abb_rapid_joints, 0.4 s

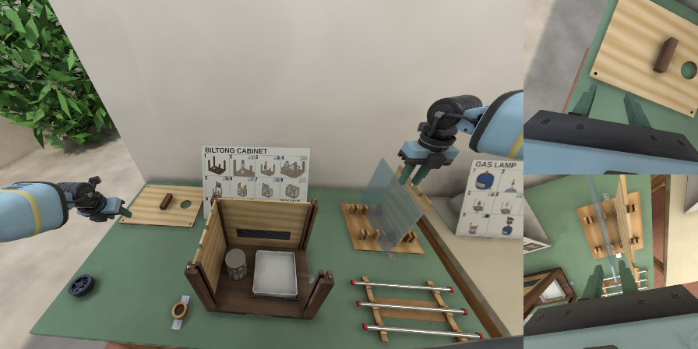R joints 128 58 -120 74 -77 82 22, 534 -489 279, 0 -2 -100, -17 -99 2, 28. L joints 99 43 -117 49 -74 39 5, 650 473 85, 38 0 -92, 0 -100 0, 50. Torso joints 471. Base. Head -6 40. Camera 155 -8 660, 76 -7 -64, -10 -100 0
T_ROB_R: MoveAbsJ [128.4,57.8,-119.9,73.6,-76.9,81.8,21.9], vmax, fine, tool0;
T_ROB_R: g_MoveTo 27.9;
T_ROB_L: MoveAbsJ [99.3,43.0,-117.1,49.3,-74.2,38.7,4.9], vmax, fine, tool0;
T_ROB_L: g_MoveTo 50.3;
Set_torso [470.7];
Set_base [0.0,0.0,0.0];
Set_head [-5.6,40.2];

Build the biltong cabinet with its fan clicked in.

T_ROB_R: MoveAbsJ [124.1,54.3,-118.4,58.7,-75.2,82.0,11.0], vmax, fine, tool0;
T_ROB_L: MoveAbsJ [99.3,43.0,-117.1,49.4,-74.2,38.6,4.9], vmax, fine, tool0;
Set_base [0.0,-0.1,0.0];
Set_head [-5.6,40.3];
